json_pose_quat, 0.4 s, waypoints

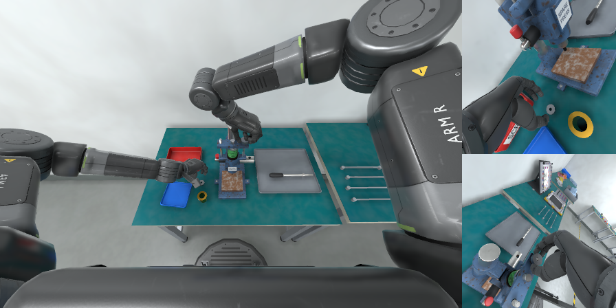R 430 -46 1057, 0 0 -100, 11 -99 0, 21, tips 15 29 124, 24 65 125, 6 65 125, -10 40 66, -21 39 59. L 420 146 811, -1 0 -100, -87 50 0, 41, tips 15 -19 125, 24 -75 125, 6 -75 125, -10 -40 66, -21 -39 59. Base. Head 0 52. Camera 70 2 1444, 61 0 -79, 0 -100 0
{"right": {"position": [0.430, -0.046, 1.057], "rotation": [0.002, 0.998, 0.055, -0.002], "gripper": 0.021, "thumb": [0.015, 0.029, 0.124], "index": [0.024, 0.065, 0.125], "middle": [0.006, 0.065, 0.125], "ring": [-0.010, 0.040, 0.066], "little": [-0.021, 0.039, 0.059]}, "left": {"position": [0.420, 0.146, 0.811], "rotation": [0.003, 0.501, -0.865, 0.000], "gripper": 0.041, "thumb": [0.015, -0.019, 0.125], "index": [0.024, -0.075, 0.125], "middle": [0.006, -0.075, 0.125], "ring": [-0.010, -0.040, 0.066], "little": [-0.021, -0.039, 0.059]}, "base": [0.000, 0.000, 0.000], "head": [-0.001, 0.908]}

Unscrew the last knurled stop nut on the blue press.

{"right": {"position": [0.430, -0.047, 1.058], "rotation": [-0.002, 0.892, 0.451, -0.002], "gripper": 0.004, "thumb": [0.018, 0.058, 0.113], "index": [0.021, 0.048, 0.120], "middle": [0.006, 0.050, 0.119], "ring": [-0.010, 0.040, 0.061], "little": [-0.020, 0.039, 0.056]}, "left": {"thumb": [0.015, -0.020, 0.125], "index": [0.024, -0.074, 0.125], "ring": [-0.010, -0.040, 0.065]}}
